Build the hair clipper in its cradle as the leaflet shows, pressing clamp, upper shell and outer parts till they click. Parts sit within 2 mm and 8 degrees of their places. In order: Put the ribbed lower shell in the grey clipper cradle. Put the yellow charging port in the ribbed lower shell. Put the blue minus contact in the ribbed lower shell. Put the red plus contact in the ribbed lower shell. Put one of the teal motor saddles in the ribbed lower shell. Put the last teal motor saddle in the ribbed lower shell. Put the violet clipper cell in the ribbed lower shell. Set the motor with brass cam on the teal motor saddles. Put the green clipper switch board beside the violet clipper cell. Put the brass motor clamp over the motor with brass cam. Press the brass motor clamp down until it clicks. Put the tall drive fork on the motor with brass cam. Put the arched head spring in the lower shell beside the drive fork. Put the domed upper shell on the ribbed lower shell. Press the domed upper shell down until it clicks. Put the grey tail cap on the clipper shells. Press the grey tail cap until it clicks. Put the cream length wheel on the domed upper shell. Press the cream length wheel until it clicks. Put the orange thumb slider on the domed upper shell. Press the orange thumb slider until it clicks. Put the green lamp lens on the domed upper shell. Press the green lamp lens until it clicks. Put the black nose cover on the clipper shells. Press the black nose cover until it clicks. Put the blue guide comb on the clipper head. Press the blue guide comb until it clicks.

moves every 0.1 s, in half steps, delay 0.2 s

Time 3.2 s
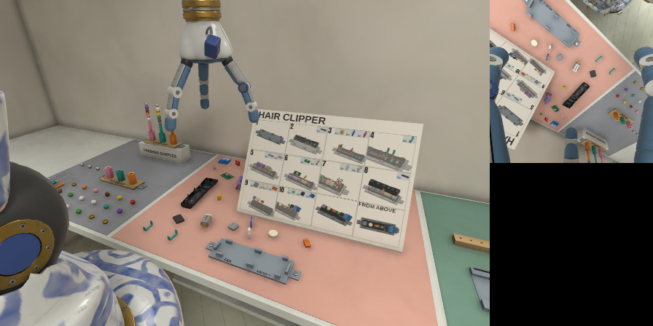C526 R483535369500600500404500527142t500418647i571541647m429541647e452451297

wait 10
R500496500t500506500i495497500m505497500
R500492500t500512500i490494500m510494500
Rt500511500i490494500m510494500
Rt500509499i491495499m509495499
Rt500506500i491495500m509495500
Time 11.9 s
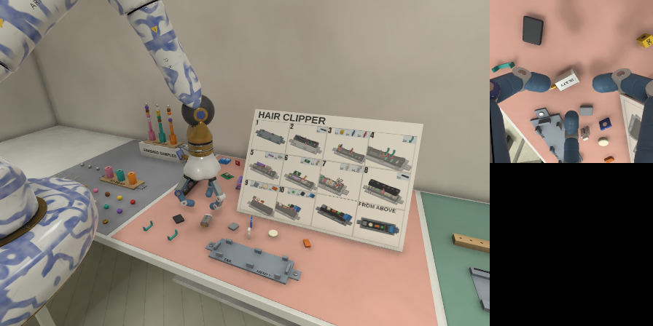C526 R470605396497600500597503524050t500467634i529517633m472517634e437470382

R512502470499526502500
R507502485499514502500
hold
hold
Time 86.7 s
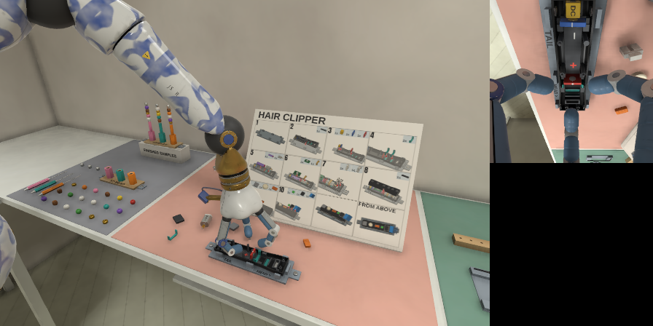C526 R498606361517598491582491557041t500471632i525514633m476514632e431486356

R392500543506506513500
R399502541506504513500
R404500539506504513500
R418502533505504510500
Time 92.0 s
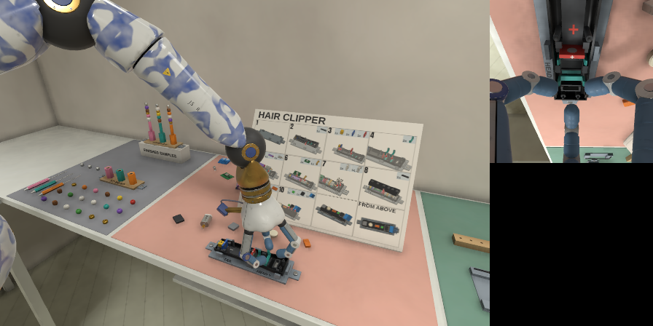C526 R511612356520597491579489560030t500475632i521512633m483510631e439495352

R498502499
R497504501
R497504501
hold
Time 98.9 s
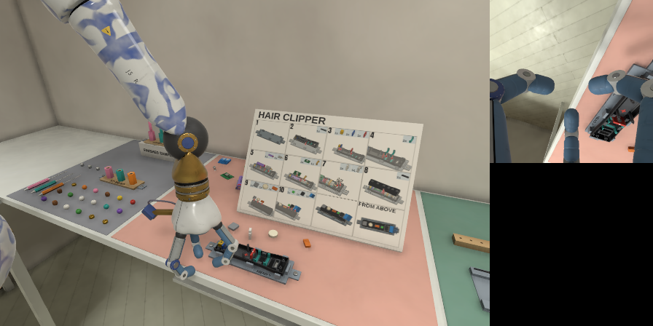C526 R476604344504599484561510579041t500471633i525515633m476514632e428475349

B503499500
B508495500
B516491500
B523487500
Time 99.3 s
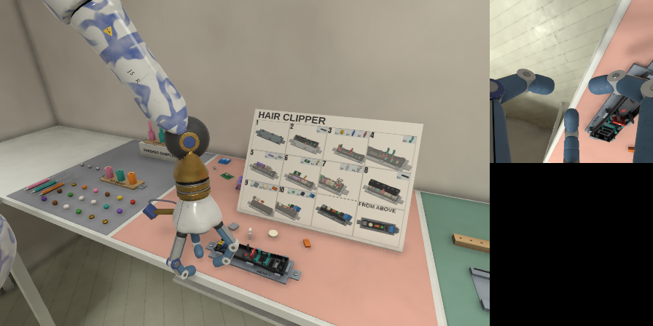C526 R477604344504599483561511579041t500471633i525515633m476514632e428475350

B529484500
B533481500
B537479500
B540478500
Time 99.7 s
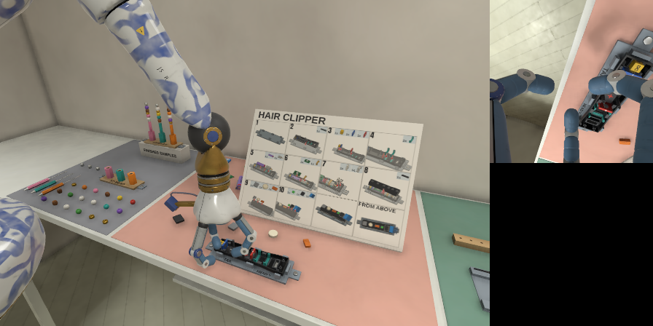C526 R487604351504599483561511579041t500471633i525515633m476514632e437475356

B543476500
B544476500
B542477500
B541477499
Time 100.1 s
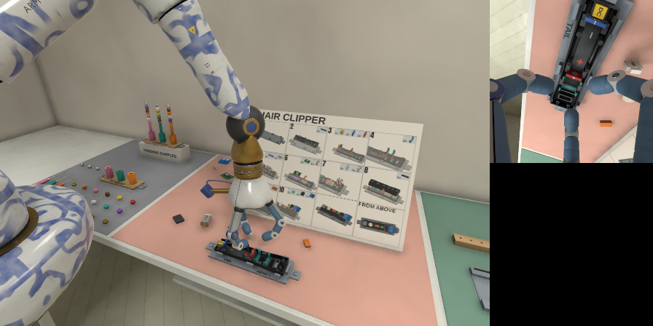C526 R503604363504599483561511579041t500471633i525515633m476514632e453475367

B537479499
R499500497 B533481500
B528485500
B522488500
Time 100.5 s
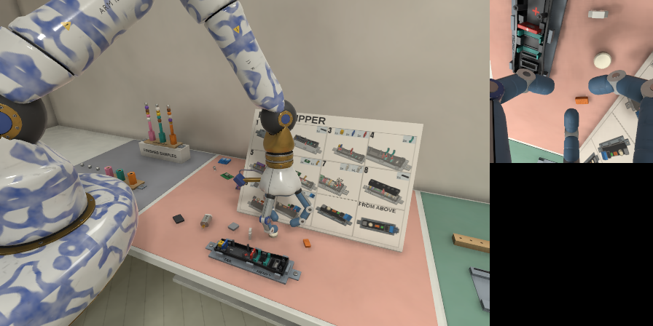C526 R519604373504599483561511579041t500471633i525515633m476514632e469475378

B515492500
B508495500
hold
hold
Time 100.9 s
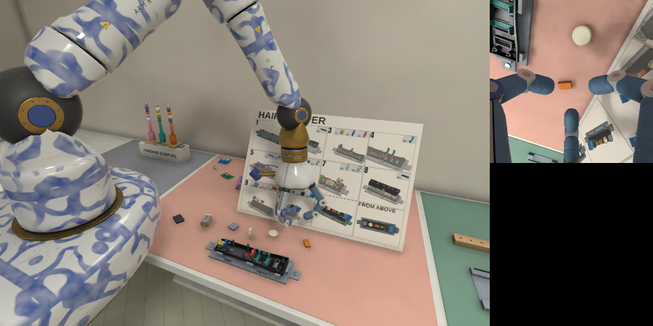C526 R527604379503599483561511579041t500471633i525515633m476514632e478475385

hold
R476494509499492502500t500506500i495497500m504498501
R448486519496482505500
R419478531494472506500t500505500m504497500
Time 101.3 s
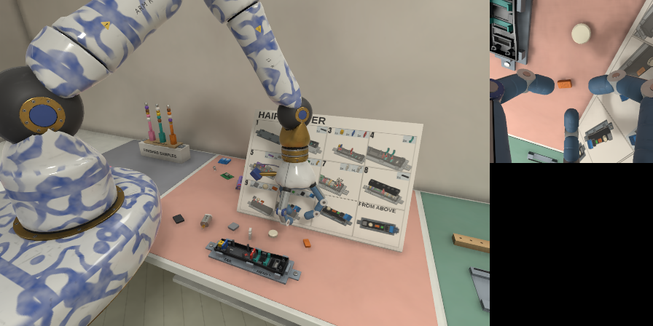C526 R527604379504599483561511579041t500471633i525515633m476514632e479475385

R401476540491464508500t500500499i498499499m502499499
R389474546491460508500t500502498i495497497m505497497
R381472550489460509500t500499500i499499500m501500500
R382474555487460508500t500501499i496497498m504498498
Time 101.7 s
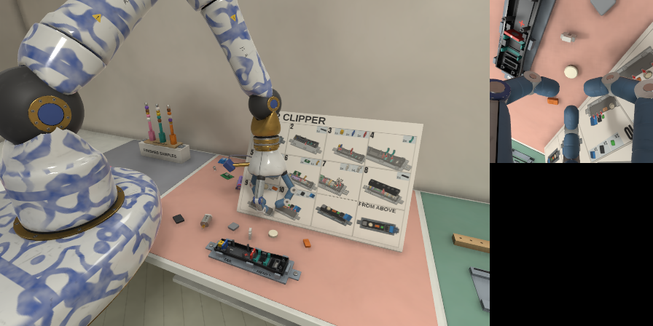C526 R511600385503598480544516588031t500477632i520512633m480512633e468469389

R387478565487460508500t500500501i501500501m499500501
R397484580484464510500t500502500i498499499m502498499
R415492597481468508500t500501501i502501501m498501501
R459506615479480508500
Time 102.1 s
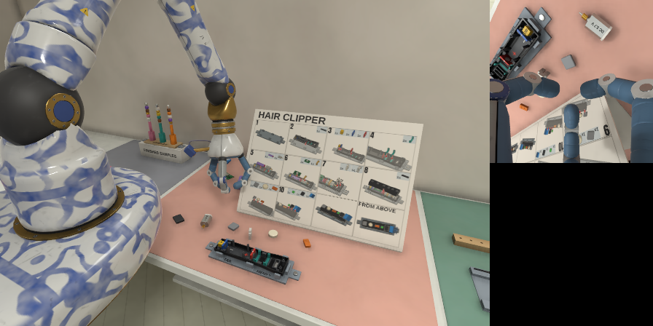C526 R487595397505596473515526595026t500477631i517510631m483510631e449463394

R503520623479496508500
R541532616483508507500e531606573
R564536602486514506500m500500501
R568536583490518505500
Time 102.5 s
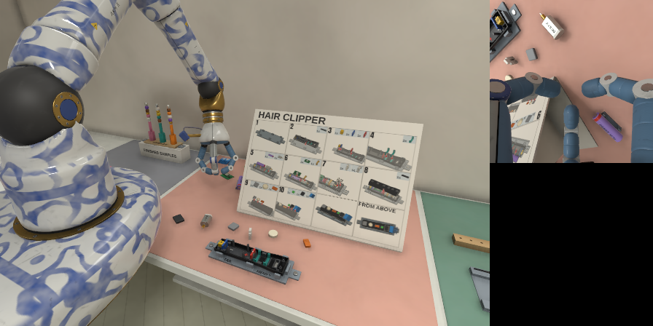C526 R478596423504590458499542591027t500478632i519511632m481511632e442473407

R562536562492516504500
R543536537497512501500
R526534519
R513520506502502501500
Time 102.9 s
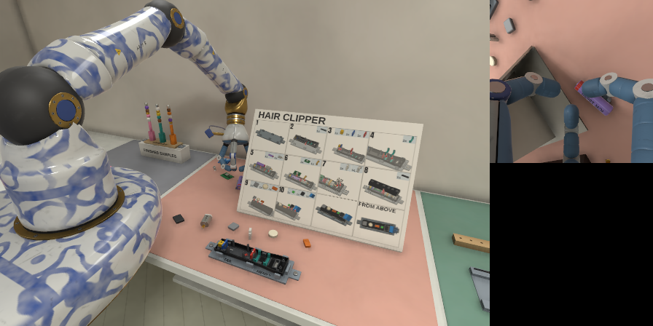C526 R490603439496586450507550586027t500478632i519511632m481511633e453497417

hold
hold
hold
hold
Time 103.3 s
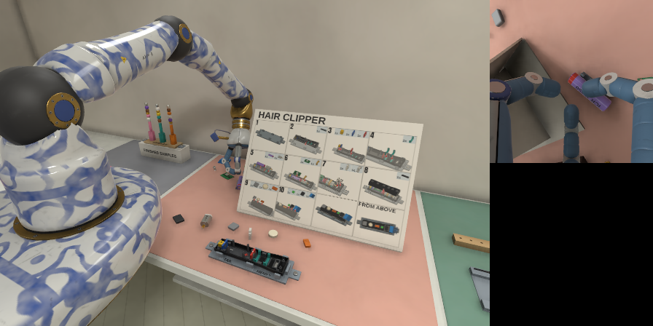C526 R492607440495587450509550586027t500478632i519511632m481511633e456505418

hold
R502500501
hold
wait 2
R500514500
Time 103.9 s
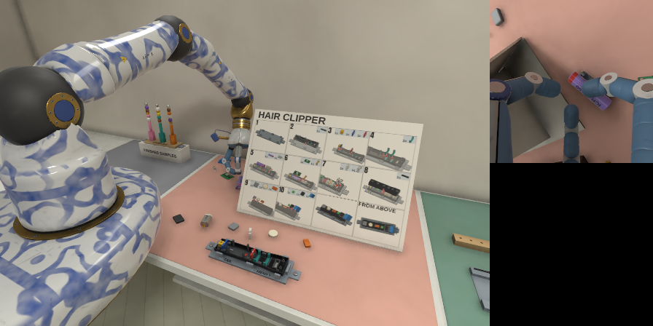C526 R492607440495587450509550586027t500478632i519511632m481511633e456505418

R501530503
R501534503
R500528500
R500520500
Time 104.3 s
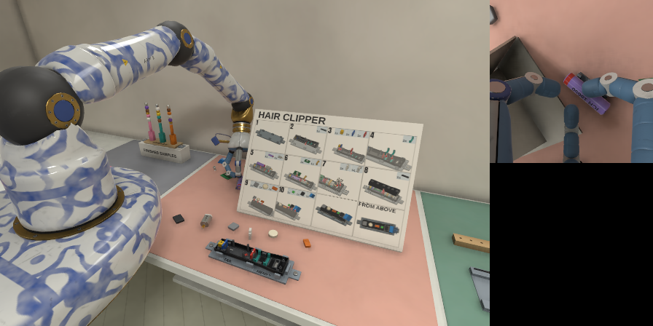C526 R493611441495587450509550586027t500478632i519511632m481511633e457508418

R500514500
hold
hold
hold
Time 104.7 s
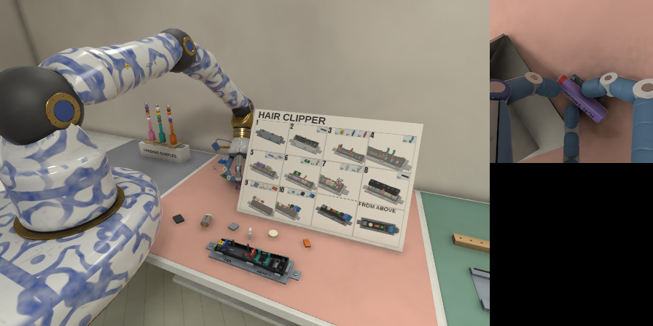C526 R492615441495587450509550586027t500478632i519511632m481511633e458511419

Rt500505501i496498501m505497500
hold
Rt500505500i496498500
Rt500501499i498499499m502499499
Rt500502498i496498497m504498497
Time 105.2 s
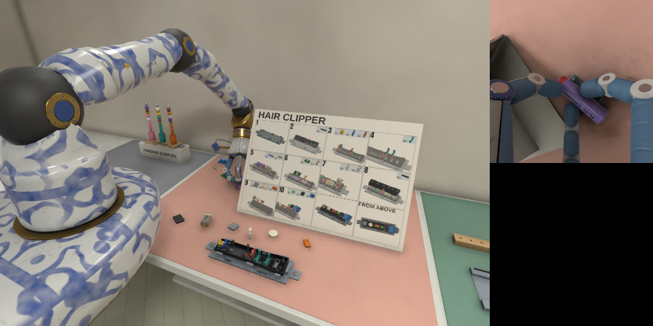C526 R492615441495587450509550586021t500482633i517509633m484509633e458511419

Rt500503497i493496495m507496495
Rt500504498i492496495m508496495
hold
hold
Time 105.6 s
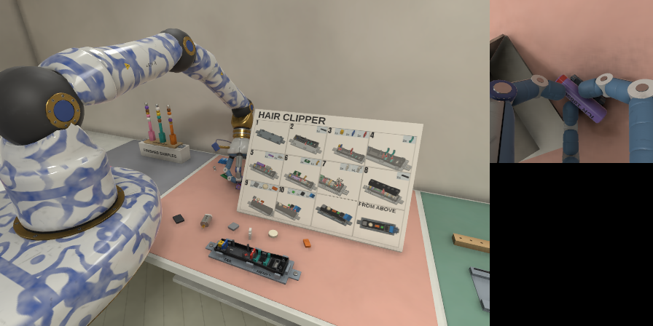C526 R492615441495587450509550586017t500485631i516508632m485507633e458511419

hold
R500496500
R500492500
R498480499500498500500
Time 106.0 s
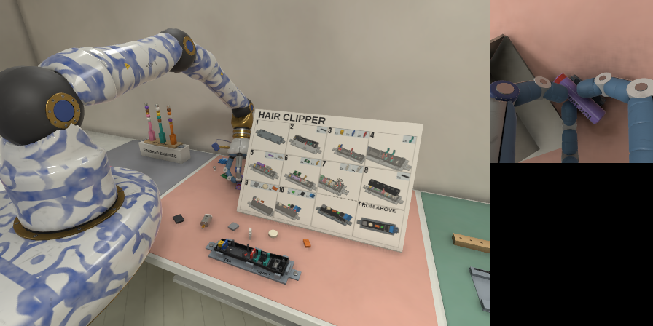C526 R492615441495587450509550586015t500487630i516506632m485506632e458511419

R493464496498494499500
R477452486498480499500
R457450471500460500500
R444458459500446500500
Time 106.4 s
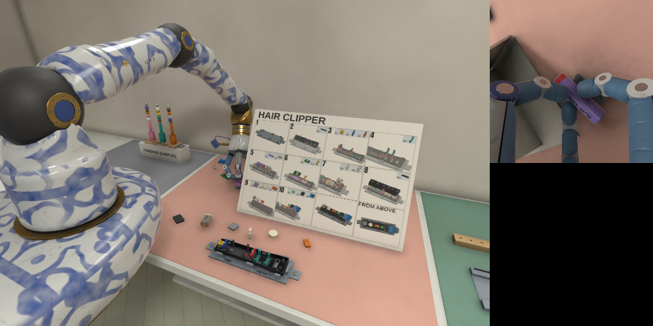C526 R492611440496587450507550586015t500487630i516506632m485506632e456507419

R440474451500440500500
R446488453500442500500
R452496460498450499500i492499496
R462498467498462499500
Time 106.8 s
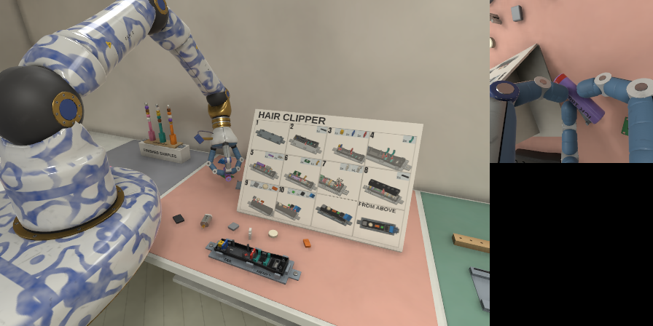C526 R483603434511587451481550585015t500487630i516506632m485506632e443488416

R474500477500472500500
R484500484500482500500
hold
hold
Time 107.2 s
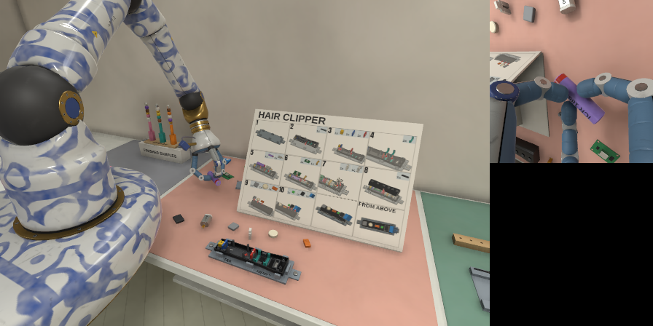C526 R474602425528587459452550573015t500487630i516506632m485506632e433480413

Rm509499496
hold
R500500500m509499495 B498499500
Ri492498496m508498495 B492495500
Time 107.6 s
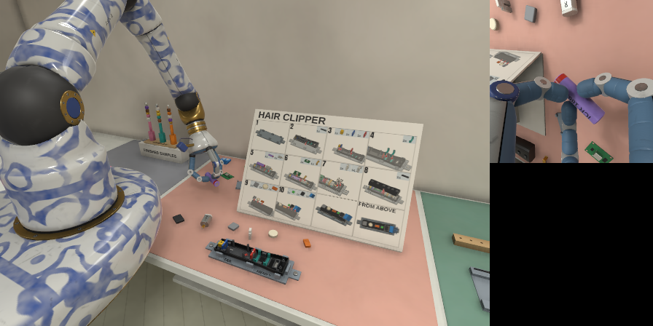C526 R473602425529587459450550571015t500487630i516506632m485506632e432479413

B482489500
B472484500
Rm508499495 B464480500
B458477500
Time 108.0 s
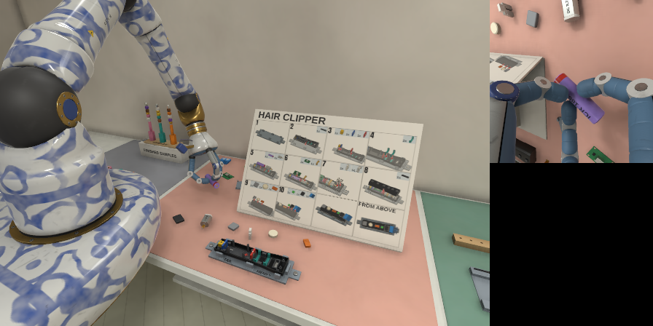C526 R474602421529587459450550571014t500487630i516506632m485505632e433479408

B453474499
B450472499
B450472500
B451473500
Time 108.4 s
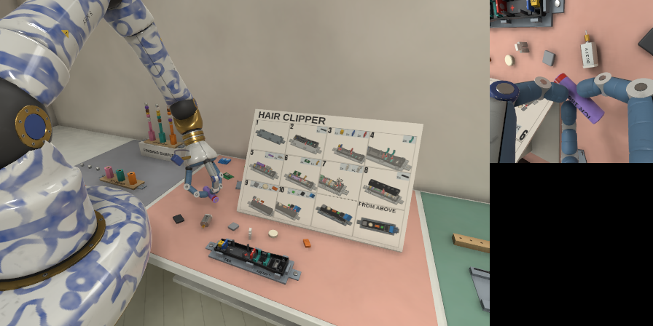C526 R475602401529587459450550571014t500487630i516506632m485505632e434479389

B454475500
B459477500
B466481500
B475486499
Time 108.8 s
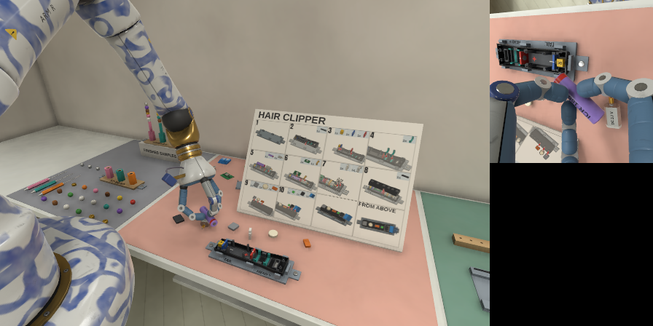C526 R476602379529587459450550571014t500487630i516506632m485505632e435479364

B484491499
hold
hold
Rm508499496
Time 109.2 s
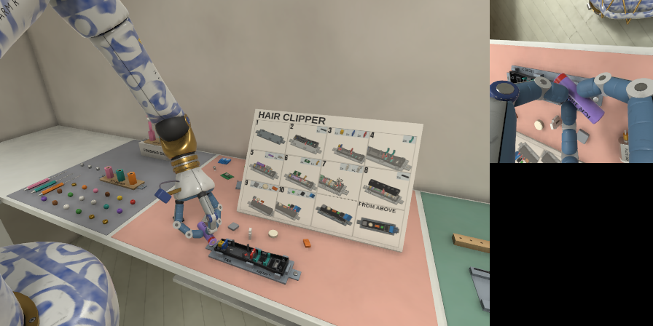C526 R477602363529587459450550571014t500487630i516506632m485505632e436479351

hold
hold
R515500500500486500500
R534500500500470500500
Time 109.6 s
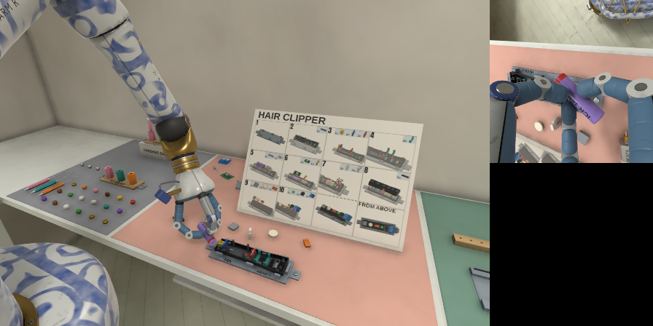C526 R477602363529587459450550571014t500487630i516506632m485505632e436479351

R551502497500458500500i492498495
R558506497500450500500
R557508499500450500500
R549508499500456500500
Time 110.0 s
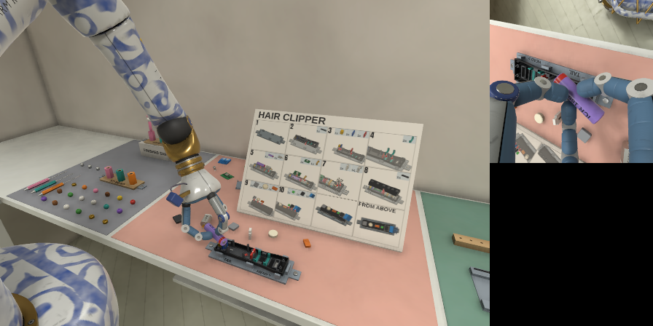C526 R484602363536587465438550560014t500487630i516506632m485505632e437478351

R530516499501472498500
R515524499501486498500
R504518499
hold
